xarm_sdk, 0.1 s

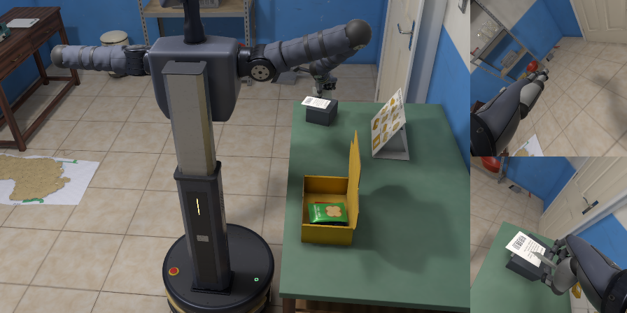R 365 -443 968, 7 -2 -100, 95 -31 7, 2, tips 18 35 106, 20 56 107, 6 46 63, -10 43 56, -22 42 52. L 441 289 983, 9 -2 -100, -96 25 -9, 30, tips 55 -104 74, 27 -144 96, 4 -153 102, -17 -145 97, -40 -122 85. Base. Camera -1414 -421 1987, 78 17 -60, 16 -98 -6
right.set_servo_cartesian([365.4, -442.7, 967.9, 175.9, -0.1, 71.7])
right.set_gripper_position(15)
right.move_thumb(18.0, 34.6, 106.1)
right.move_index(20.3, 56.1, 107.4)
right.move_middle(6.1, 46.4, 63.3)
right.move_ring(-10.3, 42.6, 56.4)
right.move_little(-22.2, 41.6, 51.6)
left.set_servo_cartesian([441.3, 289.3, 983.3, -174.8, 0.2, -104.8])
left.set_gripper_position(264)
left.move_thumb(55.2, -103.6, 74.0)
left.move_index(27.0, -143.9, 96.4)
left.move_middle(4.4, -153.1, 102.3)
left.move_ring(-17.4, -145.2, 97.2)
left.move_little(-39.8, -122.4, 85.4)
base.move(0.0, 0.0, 0.0)

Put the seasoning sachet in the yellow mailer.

right.set_servo_cartesian([365.4, -442.6, 968.3, 175.8, 0.0, 71.6])
right.set_gripper_position(0)
right.move_thumb(20.0, 47.6, 99.1)
right.move_index(20.5, 46.4, 101.1)
right.move_middle(6.1, 45.0, 63.1)
right.move_ring(-10.3, 43.6, 55.4)
right.move_little(-21.6, 41.6, 51.1)
left.set_servo_cartesian([441.3, 289.6, 983.2, -174.8, 0.2, -104.8])
left.set_gripper_position(269)
left.move_middle(4.3, -153.1, 102.0)
left.move_ring(-18.1, -144.6, 97.5)
left.move_little(-39.9, -122.3, 85.2)
base.move(-0.5, 0.0, 0.0)
